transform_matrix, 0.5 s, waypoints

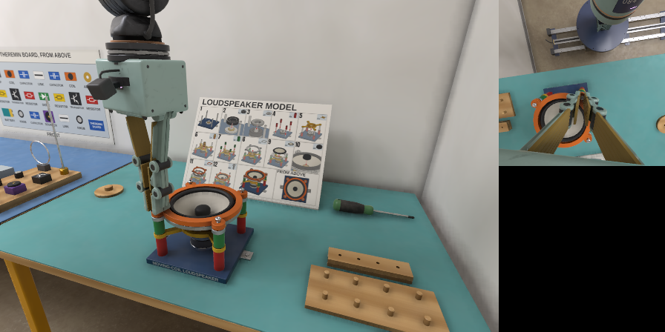R 470 -272 137, 0 0 -100, 29 96 0, 10. Camera 95 -565 375, 89 27 -36, 30 -95 2
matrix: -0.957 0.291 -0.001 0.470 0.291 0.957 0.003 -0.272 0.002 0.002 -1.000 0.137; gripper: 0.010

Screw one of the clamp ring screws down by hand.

matrix: -0.958 0.288 0.003 0.470 0.288 0.958 -0.001 -0.271 -0.003 0.000 -1.000 0.137; gripper: 0.025
